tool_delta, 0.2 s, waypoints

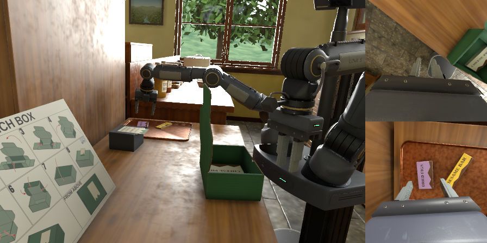R -182 331 1389, -10 96 25, 99 8 10, 73. L 253 242 577, 1 100 0, -43 0 90, 26. Base. Camera 419, 1 26 97, 100 -5 0

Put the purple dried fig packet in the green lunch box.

R501498523501500500500 L500500500 B500500500
